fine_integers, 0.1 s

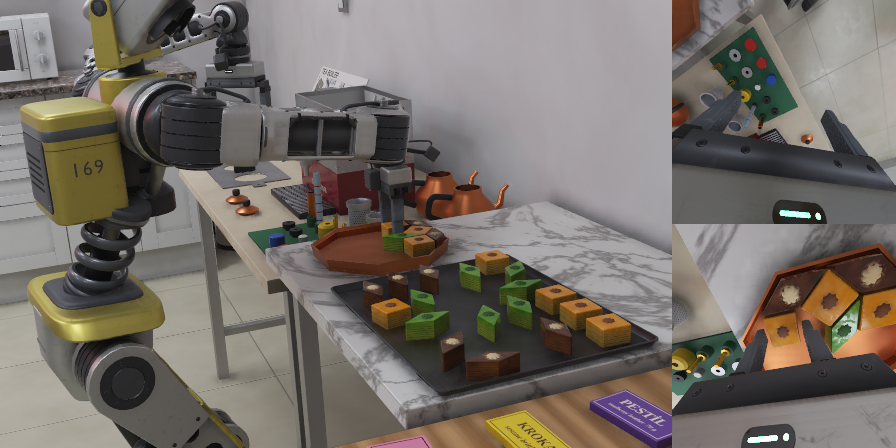R 508 15 31, 0 0 -100, -20 -98 0, 49. L 340 301 221, 0 0 -100, -59 81 0, 110. Base. Camera -363 -1350 528, 46 84 -29, 86 -50 -7
50836,1464,3129,-31224,3215,-66,4903,33968,30059,22060,-9764,29848,-39,11000,0,0,0

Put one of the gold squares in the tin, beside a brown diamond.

50897,1384,3629,-31210,3215,-71,4903,33951,30080,22062,-9763,29847,-39,11000,0,1,-3
